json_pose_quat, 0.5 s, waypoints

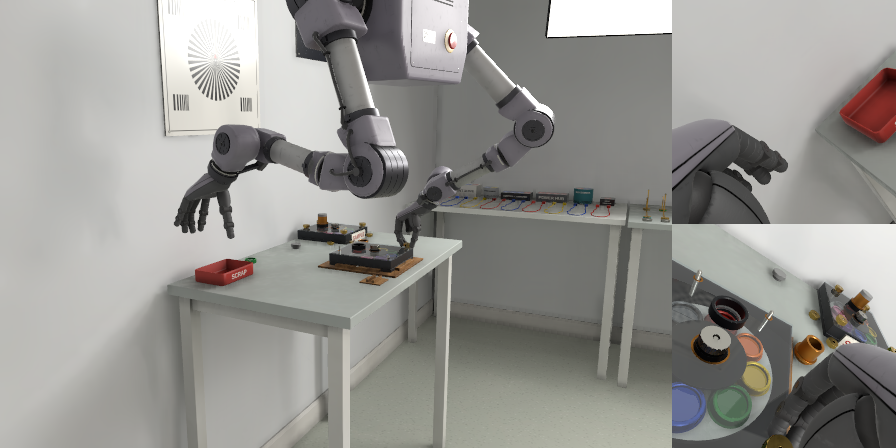R 202 -376 59, 0 1 -100, 100 -10 -1, 16, tips 15 31 124, 22 62 125, 5 62 125, -12 42 56, -28 39 51. L 309 280 190, 0 0 -100, -100 0 0, 96, tips 15 12 123, 26 -105 124, 5 -107 125, -16 -106 122, -40 -102 103. Base. Camera -664 1054 434, 61 -77 -19, -78 -63 0
{"right": {"position": [0.202, -0.376, 0.059], "rotation": [0.005, -0.741, -0.671, -0.001], "gripper": 0.016, "thumb": [0.015, 0.031, 0.124], "index": [0.022, 0.062, 0.125], "middle": [0.005, 0.062, 0.125], "ring": [-0.012, 0.042, 0.056], "little": [-0.028, 0.039, 0.051]}, "left": {"position": [0.309, 0.280, 0.190], "rotation": [0.000, -0.707, 0.707, 0.000], "gripper": 0.096, "thumb": [0.015, 0.012, 0.123], "index": [0.026, -0.105, 0.124], "middle": [0.005, -0.107, 0.125], "ring": [-0.016, -0.106, 0.122], "little": [-0.040, -0.102, 0.103]}, "base": [0.000, 0.000, 0.000]}

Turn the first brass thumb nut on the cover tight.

{"right": {"position": [0.205, -0.377, 0.059], "rotation": [0.000, -0.979, -0.203, 0.002], "gripper": 0.002, "thumb": [0.017, 0.044, 0.121], "index": [0.021, 0.056, 0.123], "middle": [0.005, 0.057, 0.123], "little": [-0.027, 0.040, 0.051]}, "left": {"position": [0.310, 0.280, 0.190]}}
